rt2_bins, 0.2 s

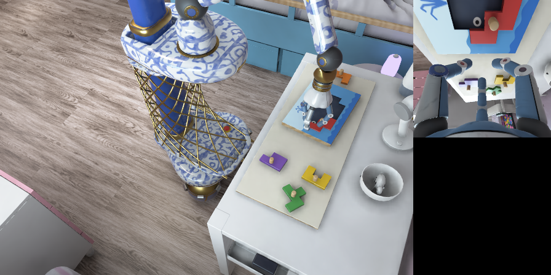R 541 -6 776, 4 -24 -97, 86 -49 16, 42, tips 0 -29 147, 25 15 147, -25 14 147. Base. Camera 720 -752 1729, -39 43 -81, 82 57 -10

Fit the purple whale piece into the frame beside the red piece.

0 115 89 128 99 139 166 180 128 128 128 128 128 128 128 128 128 128 128 128
